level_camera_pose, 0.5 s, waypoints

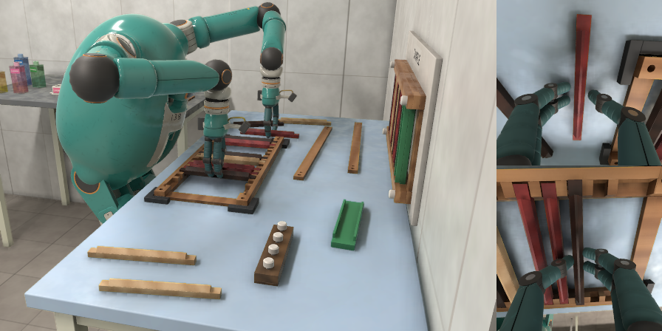R -74 425 1093, -1 100 -4, -21 -4 -98, 11, tips 0 -16 145, 12 13 147, -12 12 146. L 75 442 1497, 0 100 0, -23 0 -97, 26, tips 0 22 145, 12 -21 147, -12 -21 147. Base. Camera 458, 0 35 94, 100 -1 0
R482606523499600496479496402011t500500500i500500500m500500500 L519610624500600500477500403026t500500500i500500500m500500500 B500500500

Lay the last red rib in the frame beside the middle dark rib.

R481606523499600496479496402015t500498500i500502500m500502500 L519610624500600500477500403013t500493500i500507500m500507500
